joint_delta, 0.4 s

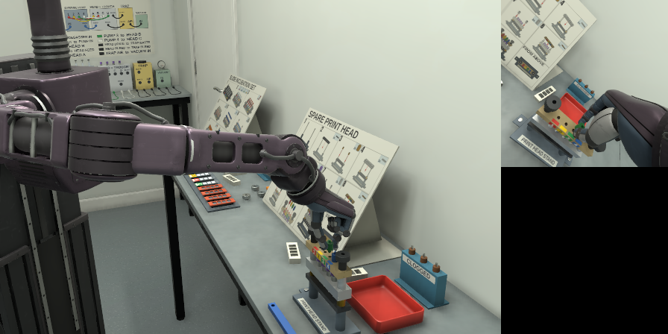R joints 96 17 -107 79 85 -41 21, 587 54 156, 0 0 -100, 70 71 0, 1, tips 13 29 105, 13 48 106, 6 38 53, -9 36 47, -18 35 43. Torso joints 719. Base. Camera 802 -680 559, -42 85 -33, 90 44 -3

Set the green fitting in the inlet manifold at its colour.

R489508506499502514493499t501512496i502489496m500500500r500500500l500500500
